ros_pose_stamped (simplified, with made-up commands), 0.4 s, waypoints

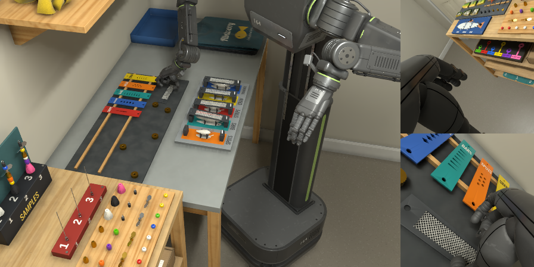R 289 -403 850, 0 0 -100, 57 -82 0, 30, tips 13 10 91, 13 68 92, 5 37 62, -9 33 55, -18 33 50. L 381 389 1221, 0 0 -100, -99 -17 0, 81, tips 13 10 103, 18 -89 104, 3 -90 105, -11 -90 102, -24 -88 86. Base. Camera 1077 913 1963, -43 -60 -67, -80 60 -2
right_pose: {position: {x: 0.2893, y: -0.4028, z: 0.8502}, orientation: {x: -0.954, y: -0.300, z: 0.000, w: 0.002}}
right_gripper: {position: 0.0297}
right_thumb: {thumb_x: 0.0127, thumb_y: 0.0103, thumb_z: 0.0914}
right_index: {index_x: 0.0128, index_y: 0.0685, index_z: 0.0920}
right_middle: {middle_x: 0.0050, middle_y: 0.0367, middle_z: 0.0625}
right_ring: {ring_x: -0.0087, ring_y: 0.0334, ring_z: 0.0555}
right_little: {little_x: -0.0176, little_y: 0.0326, little_z: 0.0496}
left_pose: {position: {x: 0.3808, y: 0.3890, z: 1.2212}, orientation: {x: -0.765, y: 0.644, z: 0.002, w: 0.000}}
left_gripper: {position: 0.0806}
left_thumb: {thumb_x: 0.0127, thumb_y: 0.0104, thumb_z: 0.1033}
left_index: {index_x: 0.0177, index_y: -0.0890, index_z: 0.1043}
left_middle: {middle_x: 0.0033, middle_y: -0.0895, middle_z: 0.1052}
left_ring: {ring_x: -0.0105, ring_y: -0.0901, ring_z: 0.1021}
left_little: {little_x: -0.0237, little_y: -0.0879, little_z: 0.0857}
base: {forward: 0.0000, left: 0.0000, turn_left: 0.000}

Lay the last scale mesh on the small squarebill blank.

right_pose: {position: {x: 0.2886, y: -0.4023, z: 0.8262}, orientation: {x: -0.954, y: -0.300, z: 0.001, w: 0.003}}
right_gripper: {position: 0.0293}
right_thumb: {thumb_x: 0.0127, thumb_y: 0.0096, thumb_z: 0.0903}
right_index: {index_x: 0.0127, index_y: 0.0689, index_z: 0.0909}
right_middle: {middle_x: 0.0050, middle_y: 0.0367, middle_z: 0.0632}
right_ring: {ring_x: -0.0087, ring_y: 0.0335, ring_z: 0.0560}
right_little: {little_x: -0.0173, little_y: 0.0325, little_z: 0.0496}
left_pose: {position: {x: 0.3808, y: 0.3888, z: 1.2213}, orientation: {x: -0.765, y: 0.644, z: 0.002, w: 0.001}}
